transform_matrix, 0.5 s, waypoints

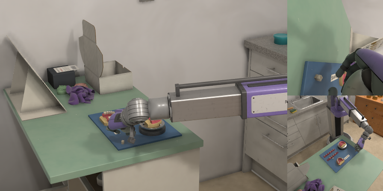R 765 -228 45, -33 -59 -73, 87 -49 0, 8, tips 18 29 104, 18 67 105, 6 36 87, -9 31 78, -18 32 70. Base. Camera 889 1336 812, -12 -92 -37, -99 14 -2
matrix: 0.364 0.869 -0.334 0.765 0.637 -0.495 -0.591 -0.228 -0.679 0.002 -0.734 0.045; gripper: 0.008; thumb: 0.018 0.029 0.104; index: 0.018 0.067 0.105; middle: 0.006 0.036 0.087; ring: -0.009 0.031 0.078; little: -0.018 0.032 0.070
base: 0.000 0.000 0.000

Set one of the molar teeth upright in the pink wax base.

matrix: 0.404 0.869 -0.285 0.763 0.712 -0.495 -0.498 -0.228 -0.574 -0.002 -0.819 0.046; middle: 0.006 0.036 0.086; little: -0.018 0.033 0.070
